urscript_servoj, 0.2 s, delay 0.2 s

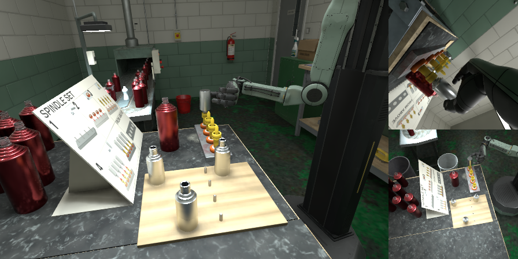R joints 46 -2 99 -85 93 -2, 540 -106 143, 97 18 16, -17 98 -8, 34, tips 19 20 148, 20 93 150, 8 52 89, -13 49 79. Torso joints 736. Base. Camera 849 704 391, -25 -88 -41, -96 29 -4
servoj([0.8096, -0.0297, 1.7202, -1.4856, 1.6302, -0.0406])
rq_move(181)
set_thumb([0.019, 0.020, 0.148])
set_index([0.020, 0.093, 0.150])
set_middle([0.008, 0.052, 0.089])
set_ring([-0.013, 0.049, 0.079])
set_torso([0.736])
set_base([0.000, 0.000, 0.0000])

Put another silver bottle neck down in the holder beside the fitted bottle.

servoj([0.7889, -0.0434, 1.7660, -1.1928, 1.6648, 0.0303])
rq_move(173)
set_thumb([0.019, 0.017, 0.148])
set_index([0.020, 0.094, 0.150])
set_ring([-0.013, 0.048, 0.079])
